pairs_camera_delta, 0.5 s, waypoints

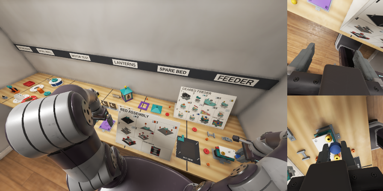R 563 362 561, 1 74 68, -45 61 -66, 28. L -244 166 573, -1 72 69, 100 7 -6, 94. Base. Camera 1586, 0 -73 -69

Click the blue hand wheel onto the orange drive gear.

R: position x=-4 y=-15 z=+41 rotation rx=+0.6 ry=+2.4 rz=+2.5 grip=-10 | L: position x=+0 y=+0 z=+1 | base forward=+0 left=+0 turn_left=+0.0
